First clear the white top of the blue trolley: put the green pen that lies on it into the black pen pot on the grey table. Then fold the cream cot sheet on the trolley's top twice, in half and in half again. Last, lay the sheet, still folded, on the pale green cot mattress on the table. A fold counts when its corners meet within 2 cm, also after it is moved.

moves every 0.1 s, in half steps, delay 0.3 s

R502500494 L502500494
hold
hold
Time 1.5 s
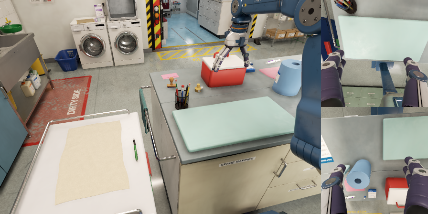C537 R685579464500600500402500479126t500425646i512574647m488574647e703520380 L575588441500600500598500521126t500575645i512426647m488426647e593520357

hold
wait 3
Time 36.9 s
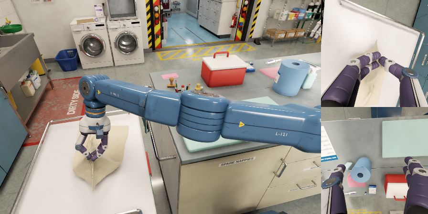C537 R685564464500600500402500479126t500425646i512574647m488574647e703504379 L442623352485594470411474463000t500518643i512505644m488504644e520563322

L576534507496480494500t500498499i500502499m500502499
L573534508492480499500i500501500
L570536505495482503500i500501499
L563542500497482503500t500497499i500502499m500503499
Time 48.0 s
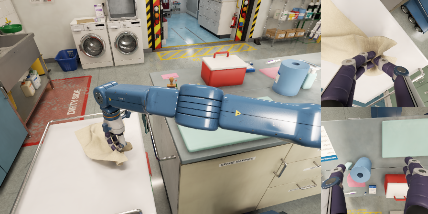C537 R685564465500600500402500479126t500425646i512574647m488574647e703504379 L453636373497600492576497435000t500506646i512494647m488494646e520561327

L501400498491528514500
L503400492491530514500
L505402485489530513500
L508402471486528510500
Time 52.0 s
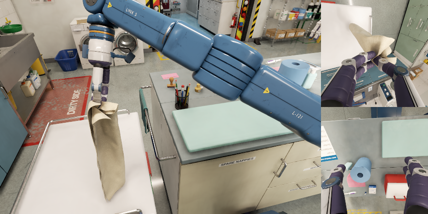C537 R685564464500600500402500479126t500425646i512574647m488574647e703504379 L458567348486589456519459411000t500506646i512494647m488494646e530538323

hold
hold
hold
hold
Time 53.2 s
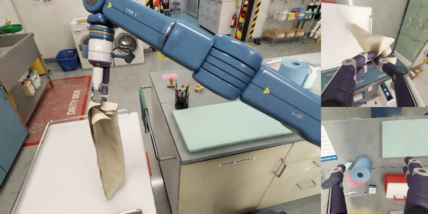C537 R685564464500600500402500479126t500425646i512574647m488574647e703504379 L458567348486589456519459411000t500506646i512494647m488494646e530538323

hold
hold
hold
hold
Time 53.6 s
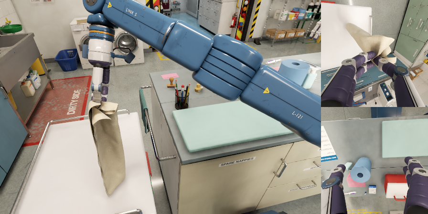C537 R685564464500600500402500479126t500425646i512574647m488574647e703504379 L458567348486589456519459411000t500506646i512494647m488494646e530538323

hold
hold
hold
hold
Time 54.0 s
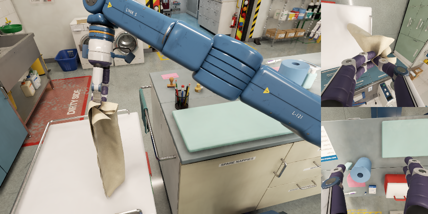C537 R685564464500600500402500479126t500425646i512574647m488574647e703504379 L458567348486589456519459411000t500506646i512494647m488494646e530538323

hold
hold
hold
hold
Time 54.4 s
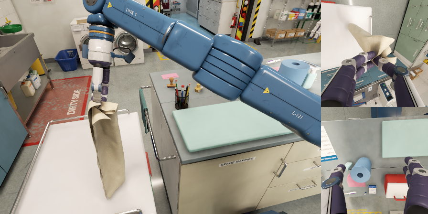C537 R685564464500600500402500479126t500425646i512574647m488574647e703504379 L458567348486589456519459411000t500506646i512494647m488494646e530538323

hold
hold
L506500489488506498500
L504500493478514497500
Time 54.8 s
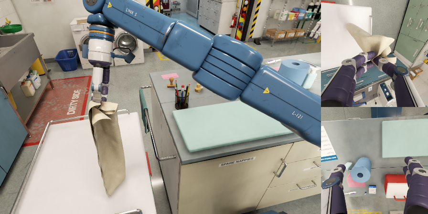C537 R685564464500600500402500479126t500425646i512574647m488574647e703504379 L458567348486589456519459411000t500506646i512494647m488494646e530538323

L503500497472518495500
L504500495472518495500
L504498493472518497500
L504498493470518494500
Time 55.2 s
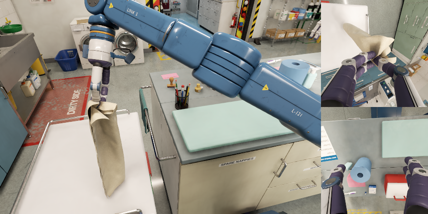C537 R685564464500600500402500479126t500425646i512574647m488574647e703504379 L457566348484584448512449415000t500506646i512494647m488494646e530537328

L503498492470518494500
L503498492472516495500
L503500492474516495500
L504500493477514494500
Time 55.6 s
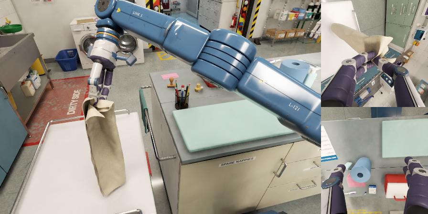C537 R685564464500600500402500479126t500425646i512574647m488574647e703504379 L456566349480573435500434425000t500506646i512494647m488494646e530537332

L506498489485508495500
hold
hold
hold
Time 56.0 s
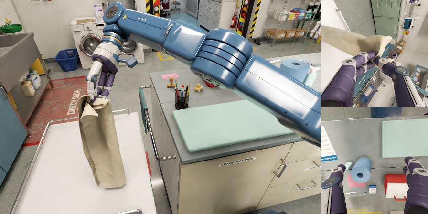C537 R685564464500600500402500479126t500425646i512574647m488574647e703504379 L455566350474561425489421440000t500506646i512494647m488494646e530538335

hold
hold
hold
hold
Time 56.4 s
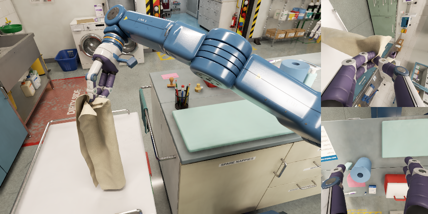C537 R685564464500600500402500479126t500425646i512574647m488574647e703504379 L454565350473559424488420442000t500506646i512494647m488494646e530538335

hold
hold
hold
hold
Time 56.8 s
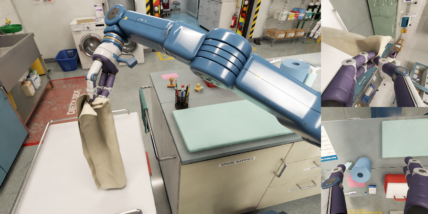C537 R685564464500600500402500479126t500425646i512574647m488574647e703504379 L454565350473559424488420442000t500506646i512494647m488494646e530538335

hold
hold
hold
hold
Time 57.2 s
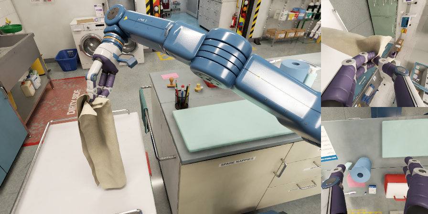C537 R685564464500600500402500479126t500425646i512574647m488574647e703504379 L454565350473559424488420442000t500506646i512494647m488494646e530538335

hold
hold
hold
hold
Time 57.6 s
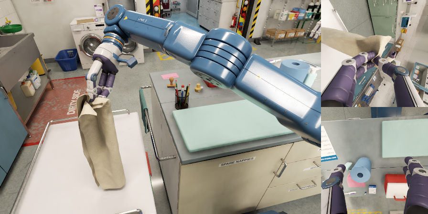C537 R685564464500600500402500479126t500425646i512574647m488574647e703504379 L454565350473559424488420442000t500506646i512494647m488494646e530538335

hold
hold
L510516495511500504500
L511532504521500505500
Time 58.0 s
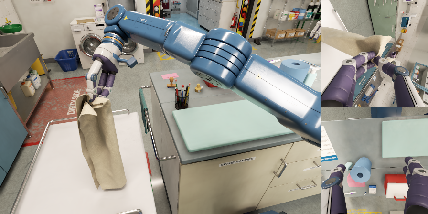C537 R685564464500600500402500479126t500425646i512574647m488574647e703504379 L454565350473559424488420442000t500506646i512494647m488494646e530538335

L510536514523498506500
L506532525521496507500
L504526533515496507500
L502524537511496504500
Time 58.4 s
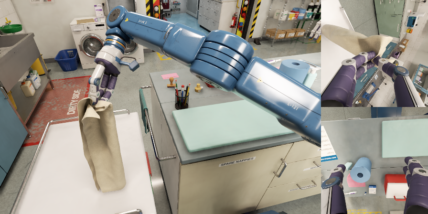C537 R685564464500600500402500479126t500425646i512574647m488574647e703504379 L455571354471567431491427433000t500506646i512494647m488494646e530538332

L500526536518496502500
L501532534527496501500
L502536532538496500500
L502542530547496499500
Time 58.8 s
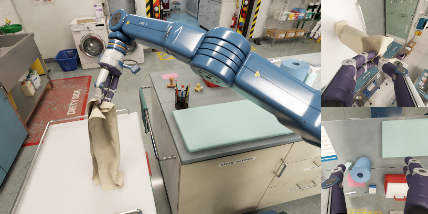C537 R685564464500600500402500479126t500425646i512574647m488574647e703504379 L454576363470572437495433426000t500506646i512494647m488494646e531538338

L500546532547496499500
L499548534540494501500
L500552538530492504500
L501552540524492504500
